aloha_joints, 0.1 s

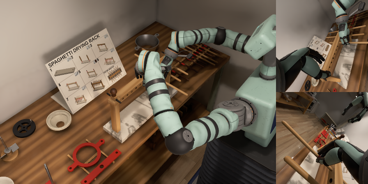R joints 91 22 -54 85 110 -77 12, 456 151 246, 1 11 -99, 4 99 11, 5, tips 12 33 105, 18 50 107, 4 51 107. L joints 79 104 -39 109 140 -89 31, 440 332 386, 0 0 -100, -87 50 0, 35, tips 12 -16 105, 18 -63 105, 4 -63 105. Torso joints 223. Base. Camera -125 1042 1250, 44 -54 -72, -77 -64 1
[1.386, 1.810, -0.675, 1.906, 2.446, -1.562, 0.547, 0.43, 0.012, -0.016, 0.105, 0.018, -0.063, 0.105, 0.004, -0.063, 0.105, 1.589, 0.379, -0.935, 1.486, 1.922, -1.344, 0.211, 0.07, 0.012, 0.033, 0.105, 0.018, 0.050, 0.107, 0.004, 0.051, 0.107, 0.223, 0.000, 0.000, 0.000]

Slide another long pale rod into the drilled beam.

[1.386, 1.811, -0.675, 1.907, 2.447, -1.562, 0.546, 0.43, 0.012, -0.015, 0.104, 0.018, -0.063, 0.106, 0.003, -0.063, 0.106, 1.595, 0.358, -0.919, 1.388, 1.947, -1.358, 0.131, 0.00, 0.012, 0.042, 0.102, 0.018, 0.046, 0.105, 0.004, 0.046, 0.105, 0.223, 0.000, 0.000, 0.000]
